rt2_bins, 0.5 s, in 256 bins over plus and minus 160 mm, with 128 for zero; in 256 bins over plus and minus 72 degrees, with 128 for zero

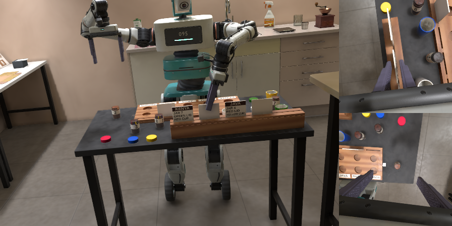R 401 -360 319, 0 0 -100, 0 -100 0, 128. L 628 116 129, 2 -31 -95, -100 -9 1, 24. Base. Camera 1987 126 642, -92 -12 -36, -9 99 -10

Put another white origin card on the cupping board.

0 128 128 128 128 128 128 0 128 128 127 128 128 128 255 128 128 128
